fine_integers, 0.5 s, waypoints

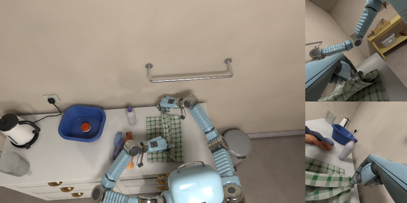R 659 65 936, -1 0 -100, 44 90 -1, 0, tips 18 75 126, 19 90 127, 7 69 67, -10 64 58, -22 62 51. L 394 66 934, 5 -21 -98, -19 96 -22, 0, tips 18 -82 125, 18 -97 126, 6 -71 78, -9 -64 58, -22 -62 51. Camera -44 156 2232, 52 -2 -86, -7 -100 -2
65899,6506,93637,-7129,-30475,58,0,1832,7468,12606,1858,9010,12672,706,6885,6670,-1007,6447,5789,-2213,6236,5074,39385,6645,93425,-3080,30838,-3407,0,1813,-8214,12542,1753,-9740,12605,648,-7071,7820,-945,-6414,5787,-2161,-6236,5089

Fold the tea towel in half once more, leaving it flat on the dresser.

66130,10459,89189,-7157,-30518,7,0,1796,9003,11968,2245,7060,11883,707,6909,6639,-1043,6489,5785,-2133,6215,5083,39586,10586,89127,-3079,30762,-3909,0,1822,-9687,11930,2015,-7999,12013,734,-6999,7419,-962,-6411,5867,-2133,-6224,5107
